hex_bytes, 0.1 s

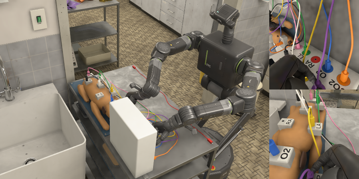R -16 1075 1249, -47 83 -29, -34 13 93, 0, tips 14 36 123, 17 58 125, 7 45 63, -10 43 56, -22 41 51. L 119 1019 928, -61 53 -58, 39 -43 -81, 1, tips 18 -36 124, 16 -58 125, 7 -45 63, -10 -43 56, -22 -42 51. Base. Camera 1141, 2 60 80, 100 -4 0

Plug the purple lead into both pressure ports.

7FC8028137F87C1808FFF8008008008008008008008008008008008008008008007FD80180D8127D3809FE67F3804804800800800800800800800800800800800800800800800
